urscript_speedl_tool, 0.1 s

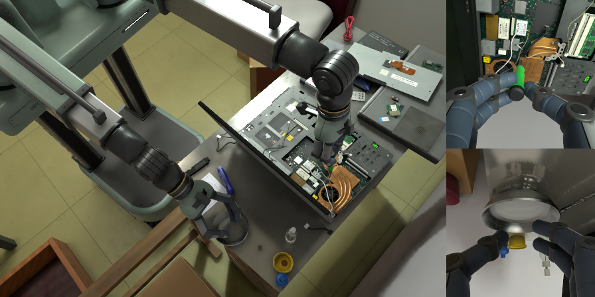R -60 784 220, 61 71 -36, 50 1 87, 26, tips 0 -22 146, 12 21 146, -12 21 147. L 185 689 354, 15 98 -12, 67 -1 74, 6, tips 0 11 145, 12 -12 146, -12 -14 146. Camera 828, -8 87 48, 100 10 0

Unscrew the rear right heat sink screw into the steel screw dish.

speedl(in_tool([0.000, 0.000, 0.000, 0.00, 0.00, 0.00]), a=5) # right
rq_move(202) # right
set_thumb([0.000, 0.000, 0.000]) # right
set_index([0.000, 0.000, 0.000]) # right
set_middle([0.000, 0.000, 0.000]) # right
speedl(in_tool([0.008, -0.008, -0.002, -0.04, -0.01, 2.26]), a=5) # left
rq_move(255) # left
set_thumb([0.000, 0.000, 0.000]) # left
set_index([0.000, 0.000, 0.000]) # left
set_middle([0.000, 0.000, 0.000]) # left
